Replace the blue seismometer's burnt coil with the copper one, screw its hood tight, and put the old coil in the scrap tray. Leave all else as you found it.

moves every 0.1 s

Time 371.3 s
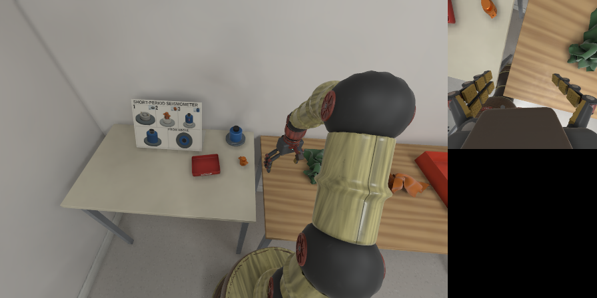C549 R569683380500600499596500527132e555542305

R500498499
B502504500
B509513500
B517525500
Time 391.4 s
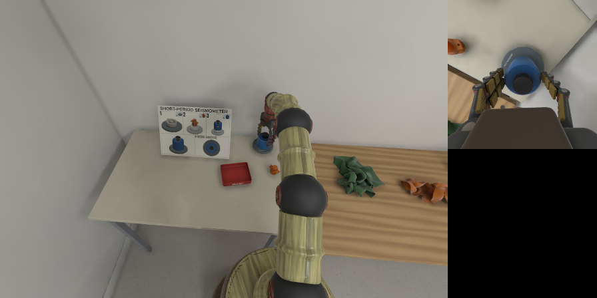C549 R564712452500600500446500584091e555597356

hold
hold
hold
hold
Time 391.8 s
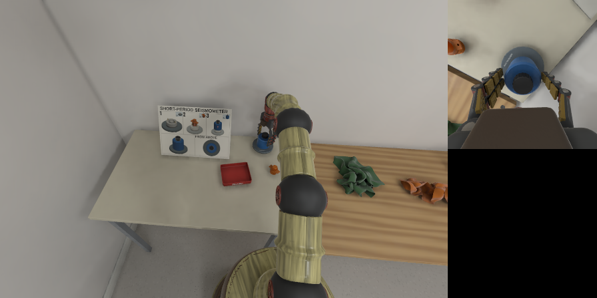C549 R564712452500600500446500584091e555598356

R499497498
hold
hold
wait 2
R499498499500504500500
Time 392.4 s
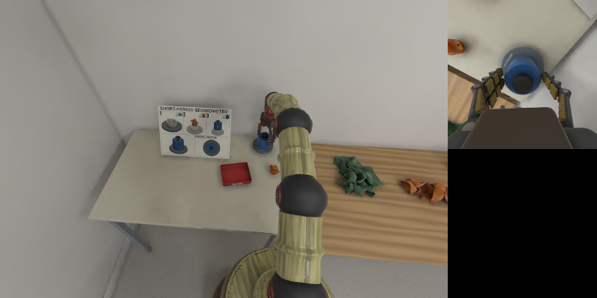C549 R564712452500600500446500584091e555598356

R499498499500524500500
R499498498500545500500
R500497498500557500500
R500497498500559500500
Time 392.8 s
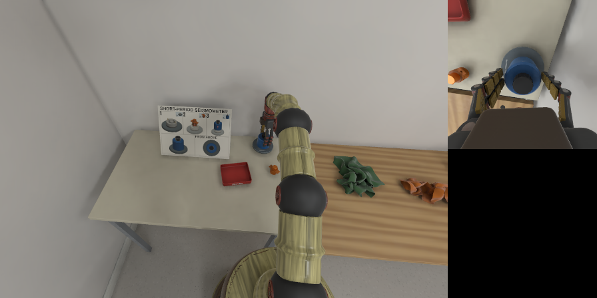C549 R564712452500600500495500600091e555598356

R500498499500559500500
R499498499500559500500
R499498499500559500500
R499497498500559500500
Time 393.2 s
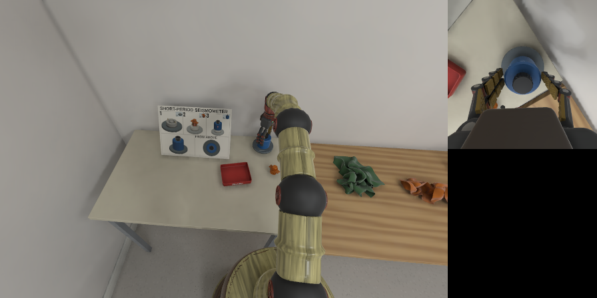C549 R564712452500600499571500570091e555598356

R499498498500559500500
R499498498500559500500
R500498498500559500500
R500498499500559500500
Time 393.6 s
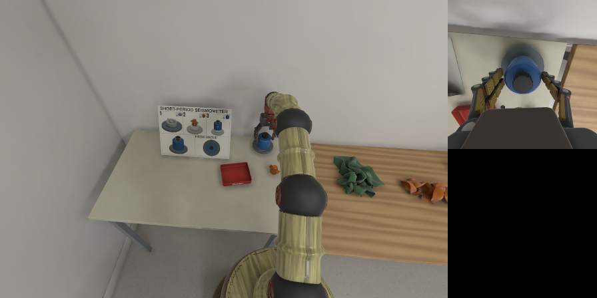C549 R564712452500600499600500495091e555598356

R500498499500559500500
R499498498500559500500
R499497498500559499500
R499497498500559499500
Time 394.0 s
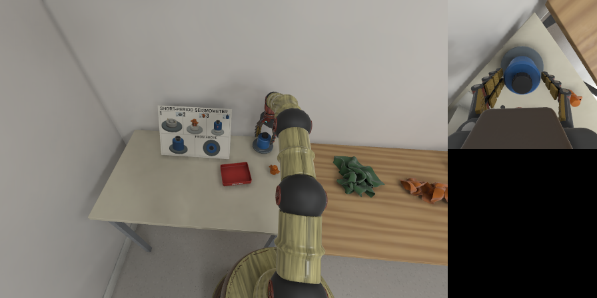C549 R564712452500600499563499422091e555598356

R499498498501559500500
R499498498501559500479
R500498498500559500500
R499498499500555500500
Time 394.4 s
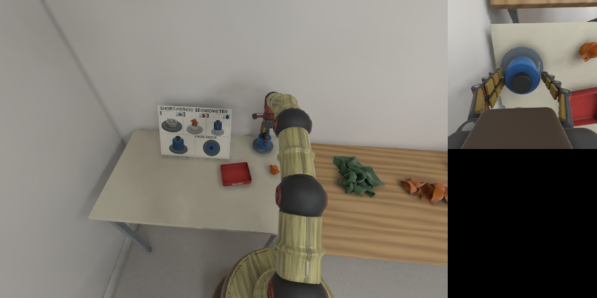C549 R564712452500600499485499401091e555598356

R499499499500536500500
hold
hold
R499497497501496500500
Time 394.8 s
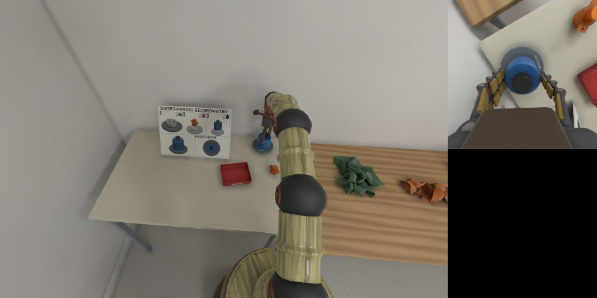C549 R564712452500600499454499411079e555599357

R499497497501477500500
R499498497500455500500
R499498498500442500500
R499498498500440500500
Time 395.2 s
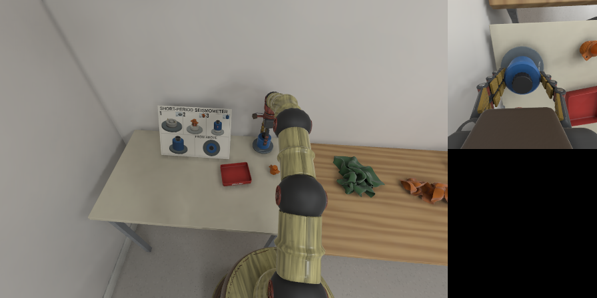C549 R564712452500600499504499400079e555598356

R499498498500440500500
R499498498500441500500
R499498498500441500500
R499498498500441500500
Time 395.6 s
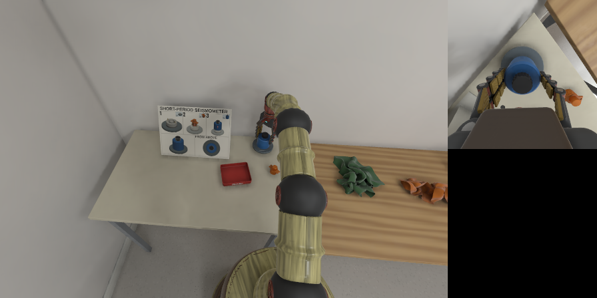C549 R564712452500600500577500436079e555598356

R499498498500441500500
R499498498500441500500
R499498498500441500500
R499498498500441500500
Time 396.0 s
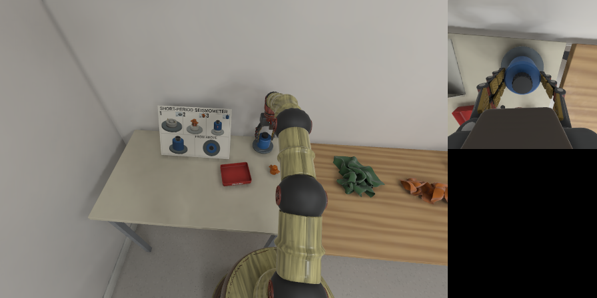C549 R564712452500600500599500514079e555598356

R499498498500441500500
R499498498500441500500
R499498498500441500500
R499498498500441500500
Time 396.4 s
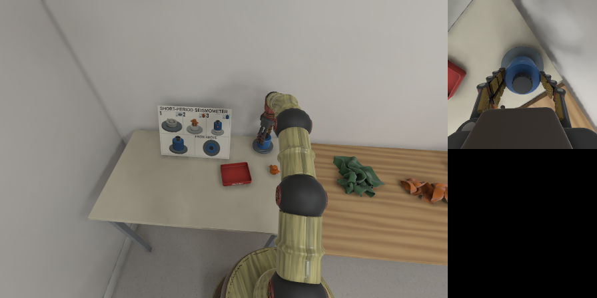C549 R564712452500600500556500583079e555598356

R499498497500441499500
R499498497500441499500
R499498497500441500500
R499498497500444500514
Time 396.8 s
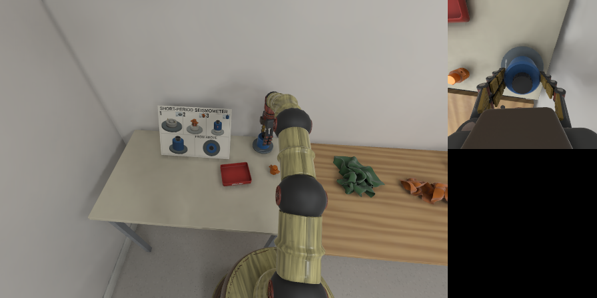C549 R564712452500600500476500597079e555598356

R499498497500463500512
hold
hold
hold
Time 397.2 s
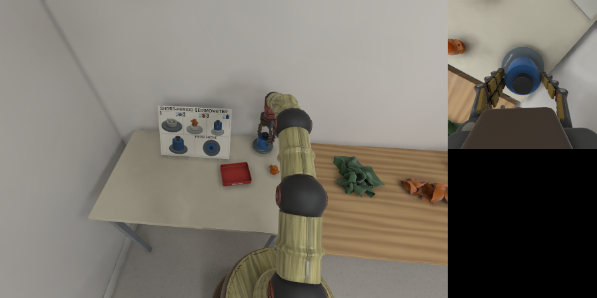C549 R564712452500600500446500584088e555598356

hold
hold
hold
hold
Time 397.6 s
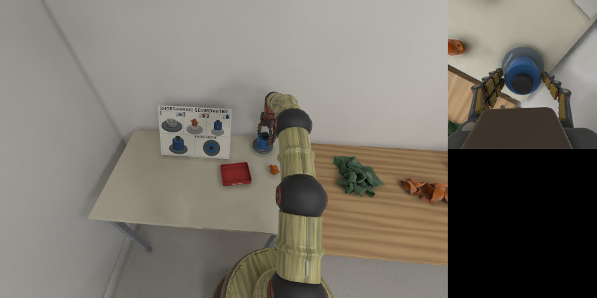C549 R564712452500600500447500585091e555598356

hold
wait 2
R499498499500503500500
R499498499500521500500
R499498499500540500500
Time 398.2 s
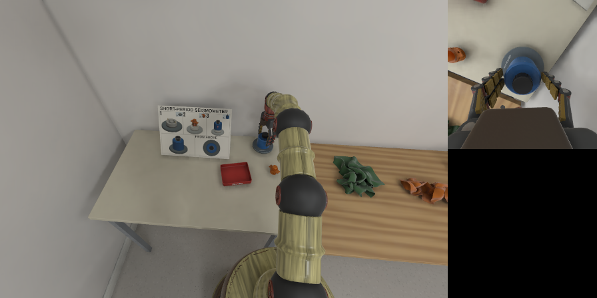C549 R564712452500600499463501593091e555598356

R499497498500551500500
R499497498500553500500
R500497498500554499500
R500498498500553499500
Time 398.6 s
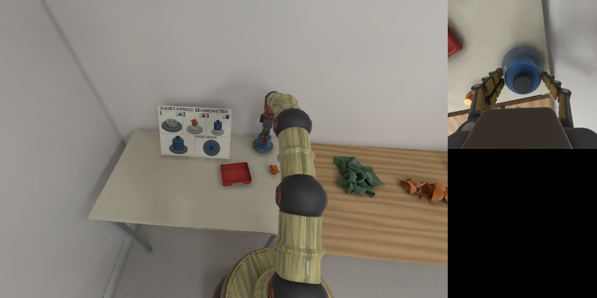C549 R564712452500600499537501593091e555598356

R499498499501553500500
R499498499501553500500
R500498498500553500500
R500498498500553500500
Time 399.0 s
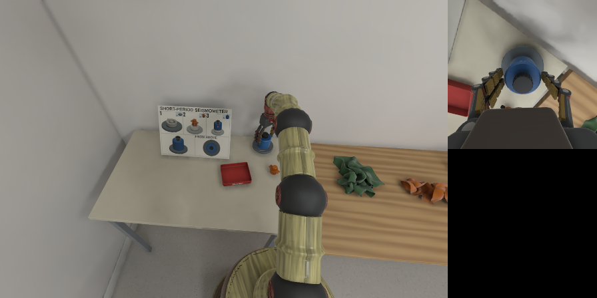C549 R564712452500600499590500543091e555598356

R499498498500553500500
R499498498500553500500
R499498498500553500500
R500498498500553500500
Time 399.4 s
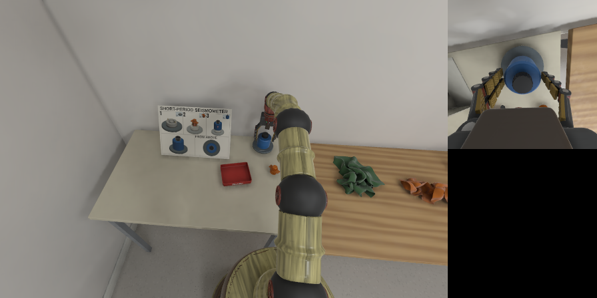C549 R564712452500600499595500470091e555598356

R499498499501553500500
R499498498501553500500
R499497498500553500500
R500497498500553500479
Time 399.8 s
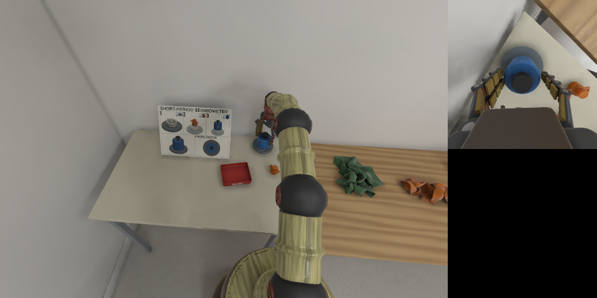C549 R564712452500600499549499413091e555598356

R500498498500554500500
R499499498500550500500
R499498499500532500500
R499498499
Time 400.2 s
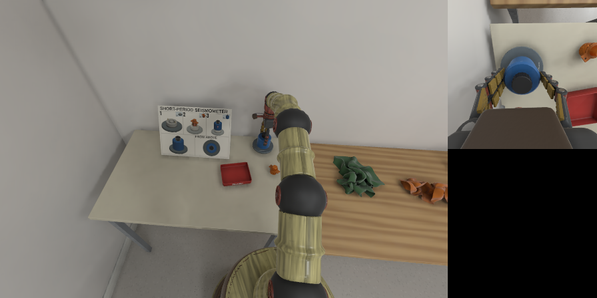C549 R564712452500600499494499400080e555599356

R499497499501502500500
R499498498501497500500
R499498498500479500500
R499498498500459500500
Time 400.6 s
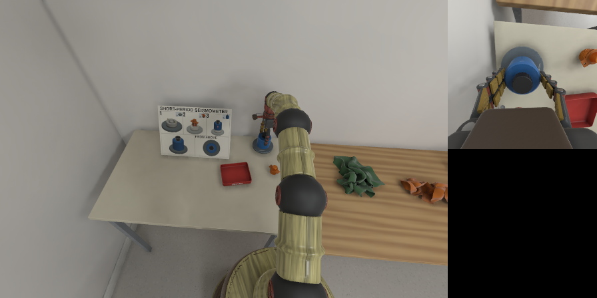C549 R564712452500600499512499401079e555598356

R499498498500448500500
R499498498500447500500
R499498498500447500500
R499498498500447500500
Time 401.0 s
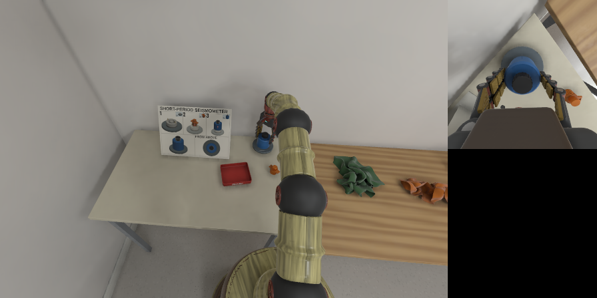C549 R564712452500600499577499436079e555598356

R499498498500447500500
R499498498500447500500
R499498498500447500500
R499498498500447500500
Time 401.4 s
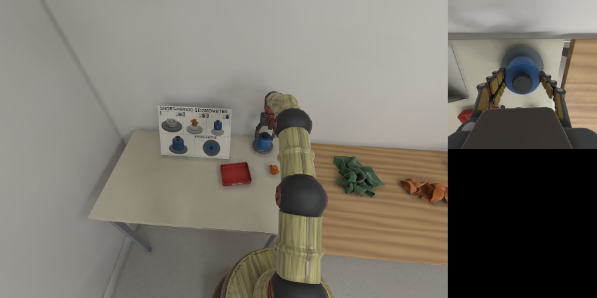C549 R564712452500600500600500505079e555598356

R499498498500447500500
R499498498500446500500
R499498498500446500500
R499498498500447500500
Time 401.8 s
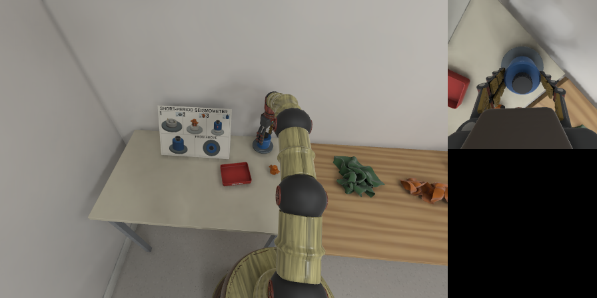C549 R564712452500600500569500573079e555598356

R499497498500447500500
R499497497500447500500
R499497497500447500500
R499496497500447499500
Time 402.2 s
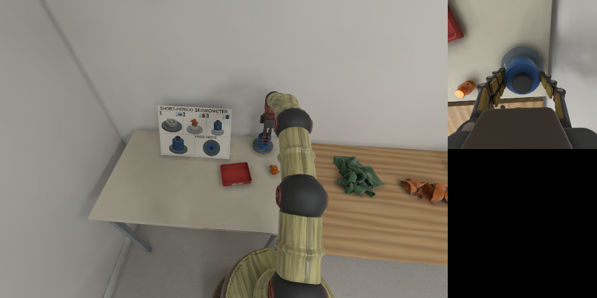C549 R564712452500600500501500600079e555598356

R499495497500447499500
R499495498500450499500
R499496498499468500500
R499497498499487500500
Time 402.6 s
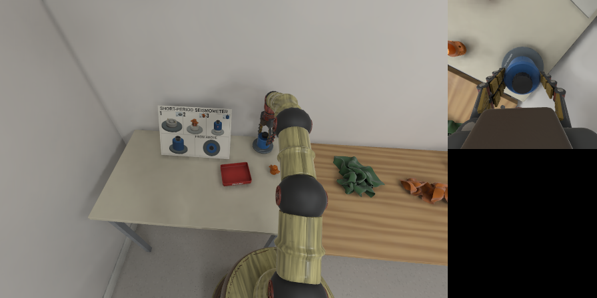C549 R564711452500600499447501585079e555597356

hold
hold
hold
R500494498
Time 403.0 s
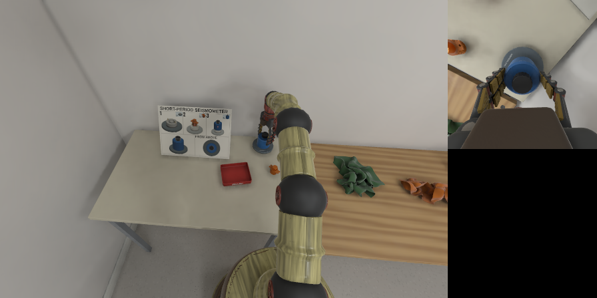C549 R564711452500600499447501585079e555598356

R500492498
R500486499
R499482499
R499475499500503500500
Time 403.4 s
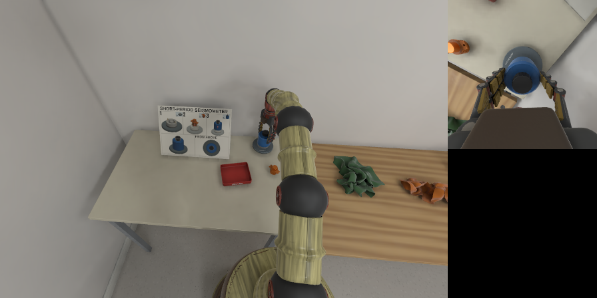C549 R564707452500600499447501585079e555595355

R499472498500506500500
R499471497500512500500
R499474495500516500500
R499479491500519500500
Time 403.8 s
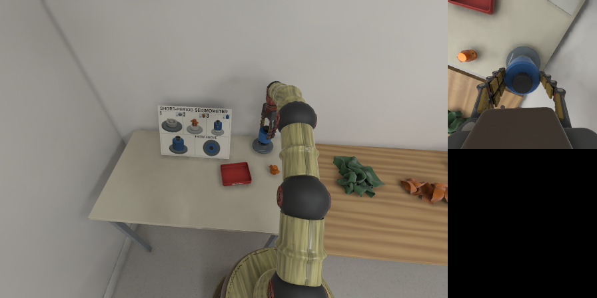C549 R564697451500600500463501593079e555590353

R499483485500520500500
R498489476500521500500
R497492468500521500500
R496496460500521500500
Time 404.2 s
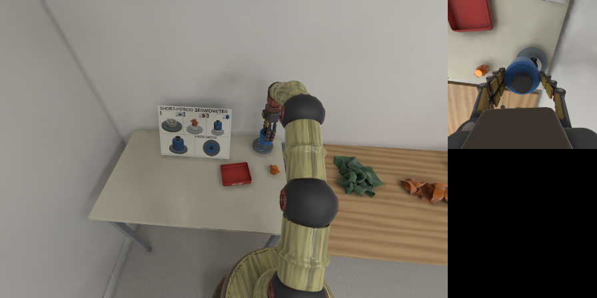C549 R563694441500600500492500600079e554580347

R495497454500521500500
R495497449499520500500
R495496446499520500500
R495497445499520500500
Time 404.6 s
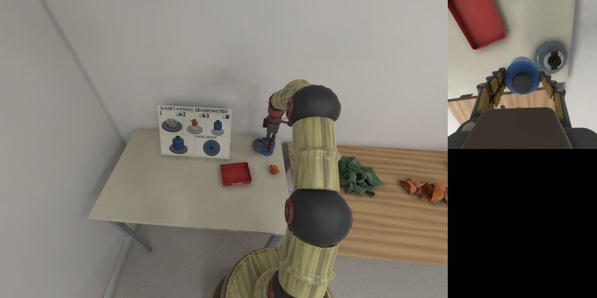C549 R562693421500600501521499598079e553566335

R495498445499521500500
R496502446499521501500
R496507446499521501500
R495514446499520500500
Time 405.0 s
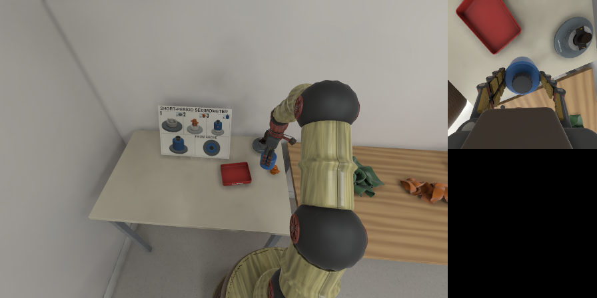C549 R560695403500600501546499589079e553556323

R495520446499520500500
R495527449499520500500
R496532452499521500500
R496532459499521500500
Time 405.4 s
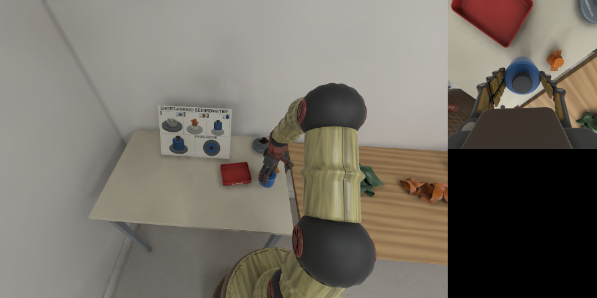C549 R559708380500600500572500569079e552554318

R497528466499520500500
R498521476500516500500
R499515482500513500500
R499507490500508500500
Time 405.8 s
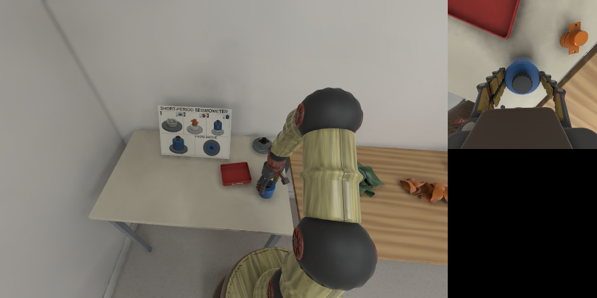C549 R558717371500600500586500551079e552557319

R500503494500503500515
hold
hold
hold
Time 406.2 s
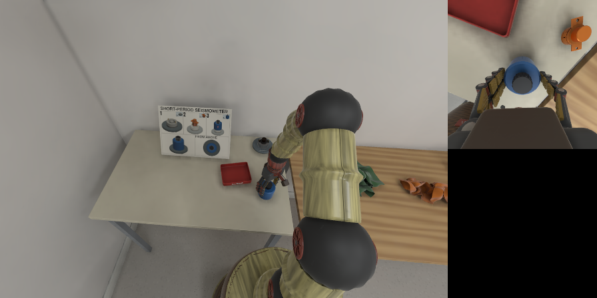C549 R558718371500600500586500551084e552557319

hold
hold
hold
R499495499
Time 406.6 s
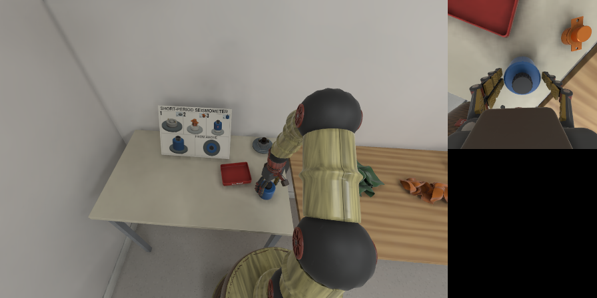C549 R558718371500600500586500551094e552557319

R499490499
R500481499
R500473499500499500460
R500467499500497500460
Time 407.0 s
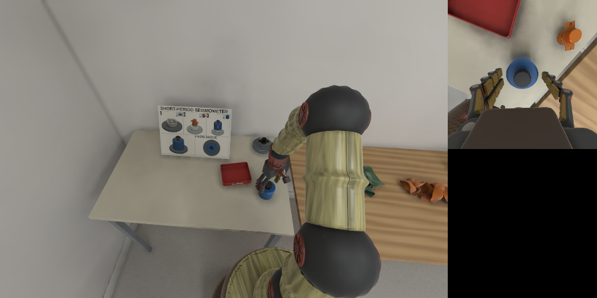C549 R558710371500600500586500551094e552553315

R500467500500494500460
R500471505500490500500
R501477511499487500460
R501486521499485500464
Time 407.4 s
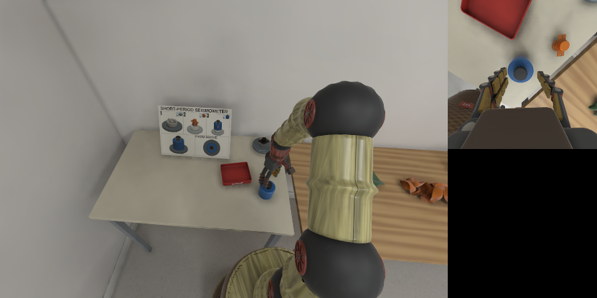C549 R558699374500600500577500564069e551548310

R502494531499485500500
R503498541500486500500
R505498549500486500500
R505499554500486500500
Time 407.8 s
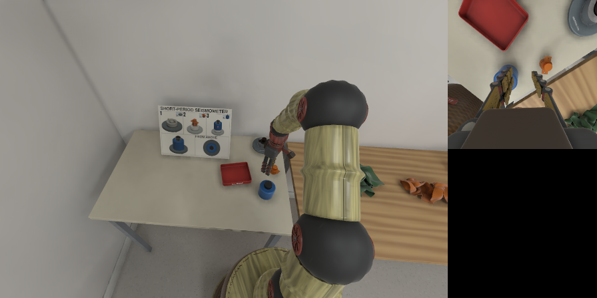C549 R559699392500600499562501578046e552553318

R505499558501485500500
R504499559501485500500
R504498559501486500500
R504498559501486500500
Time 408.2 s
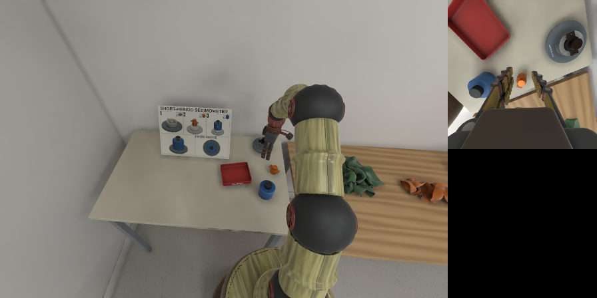C549 R561699416500600498545502589046e553564332

R504498559502486500500
R504498558502485500500
R504499555502486500500
R504502549501486500500
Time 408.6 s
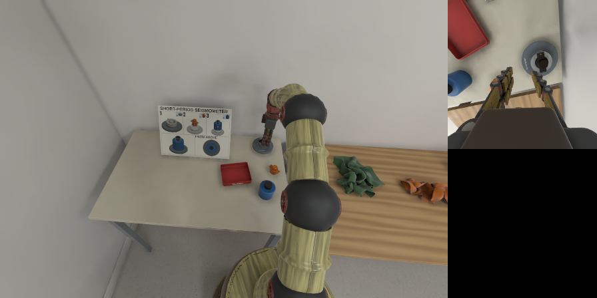C549 R563699439500600498526502597046e554578345

R503504541501486500500
R502506530502487500500
R501506521502489500500
R500505511
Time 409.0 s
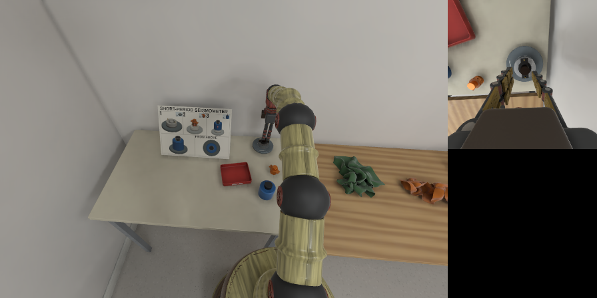C549 R564702451500600499509501600046e555592353

R500504504501497500500
hold
hold
hold
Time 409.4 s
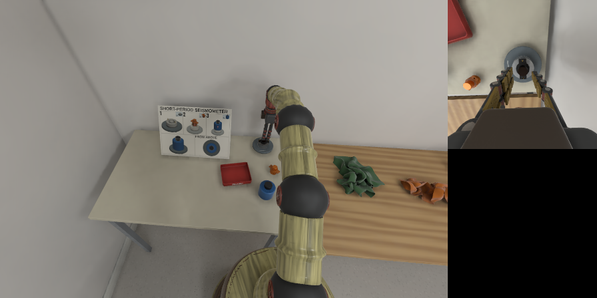C549 R564703452500600499508501600046e555594355

hold
hold
R499501499
R499505499
R499509499
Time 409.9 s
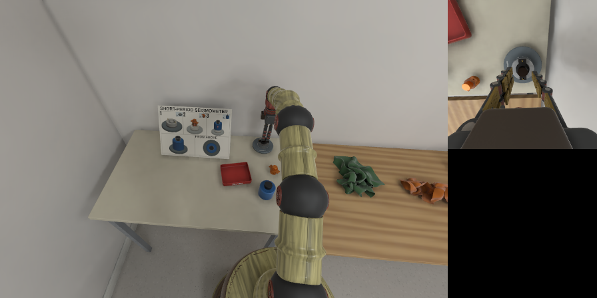C549 R564705452500600499508501600046e555595355

R500511499
R500512499
R500512498501500500476
R499510498
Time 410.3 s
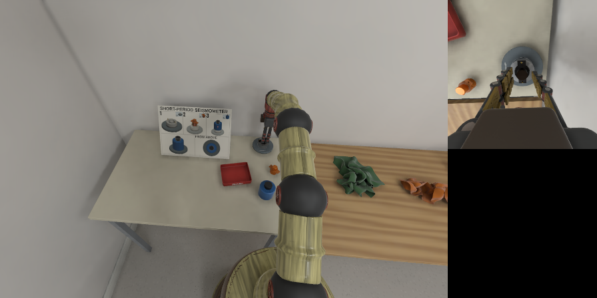C549 R564711452500600499508501600046e555598356

R499507497
Re498509507
hold
hold
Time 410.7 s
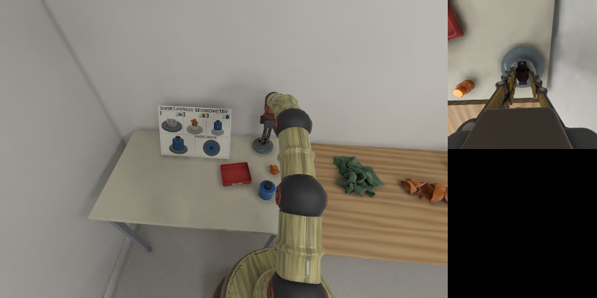C549 R564713452500600500508500600027e555598356

R499498499
hold
hold
hold
R499496498
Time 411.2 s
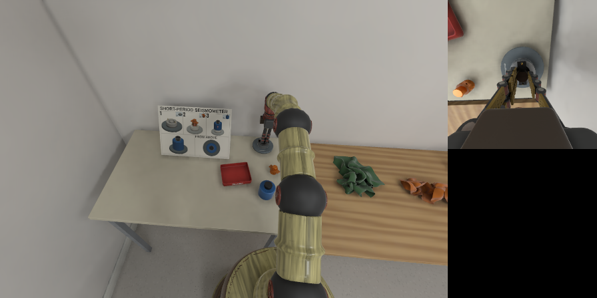C549 R564713452500600500508500600027e555598357

R499493498
R500487499
R500482499
R500477498500501500500
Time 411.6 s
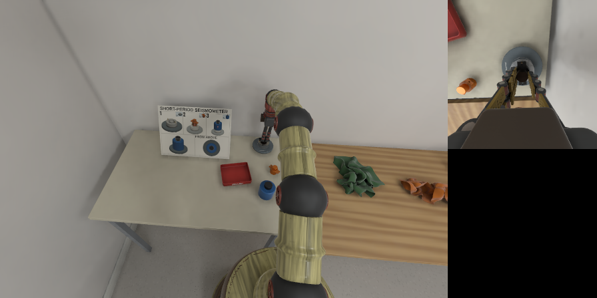C549 R564708452500600500508500600026e555596356

R499475497500503500500
R498474497500505500500
R495476495500506500500
R491482489500507499500
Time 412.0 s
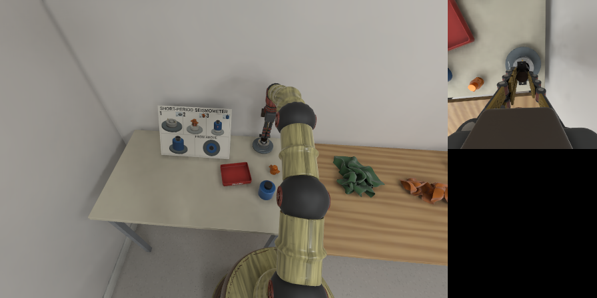C549 R563699451500600500515500599026e555591353

R486486483500507499500
R479491475499507500500
R474494469499507500500
R468497463499507500500
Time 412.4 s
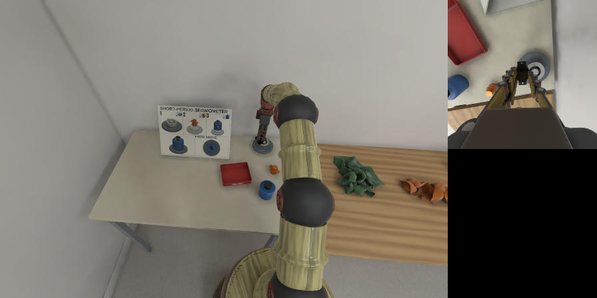C549 R555697441501600500525500597027e551581348

R465498458500507500500
R462497456500507501500
R462497455499507501500
R462498455499507500500
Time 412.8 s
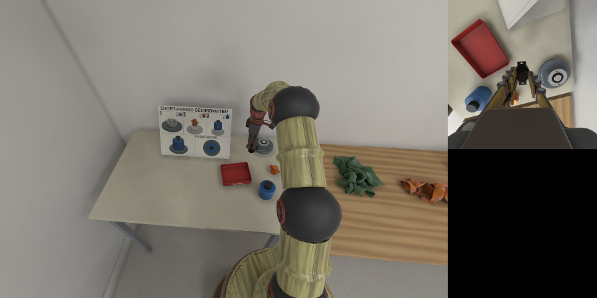C549 R540697424500600500534500594026e544568338

R462500455499507500500
R463505456499507500500
R465509459499507501500
R470515464499507501500
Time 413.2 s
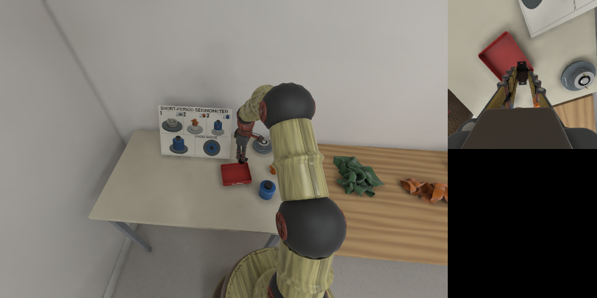C549 R526700407501600500544500590026e537561330

R475516470499507501500
R482516477499506501500
R488513484500505500500
R494508491
